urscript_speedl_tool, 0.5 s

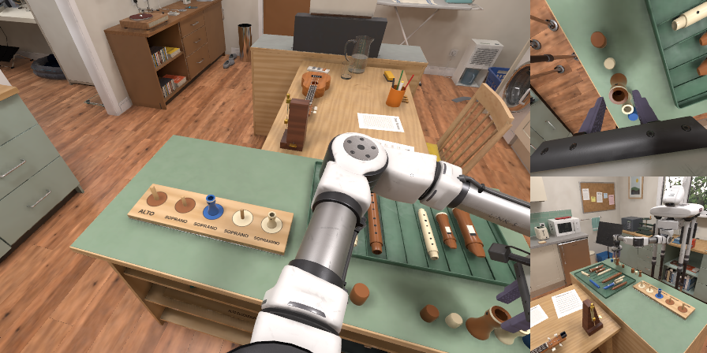R 475 543 187, 0 100 0, 43 0 90, 48. Base. Camera 650, 0 69 73, 100 0 0

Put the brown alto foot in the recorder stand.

speedl(in_tool([0.001, 0.000, 0.048, 0.00, 0.00, 0.00]), a=5)
rq_move(144)
set_base([0.000, 0.000, 0.000])
